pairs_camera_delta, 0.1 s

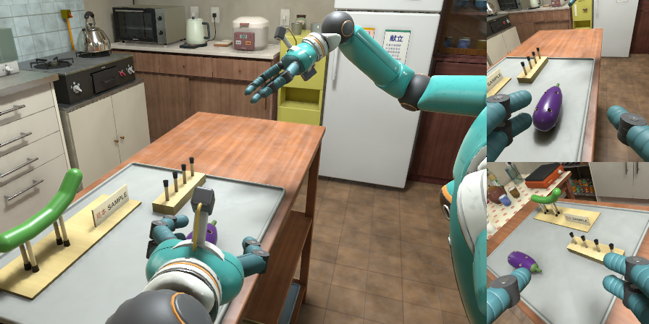R 35 -148 824, -75 65 -15, -30 -12 95, 66, tips 0 -43 146, 12 40 146, -12 40 146. L -38 93 469, 6 -10 99, 98 19 -5, 69, tips 0 45 146, 12 -41 147, -12 -41 147. Base. Camera 450, 1 -90 -43

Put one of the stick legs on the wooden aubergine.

R: position x=-52 y=+11 z=+15 rotation rx=+0.8 ry=+7.4 rz=-3.7 grip=-2 thumb thumb_x=+0 thumb_y=+2 thumb_z=+0 index index_x=+0 index_y=-2 index_z=+0 middle middle_x=+0 middle_y=-2 middle_z=+0 | L: position x=-22 y=+12 z=+36 rotation rx=-3.4 ry=+3.9 rz=-1.0 grip=-3 thumb thumb_x=+0 thumb_y=-5 thumb_z=+0 index index_x=+0 index_y=+3 index_z=-1 middle middle_x=+0 middle_y=+3 middle_z=-1 | base forward=+0 left=+0 turn_left=+0.0
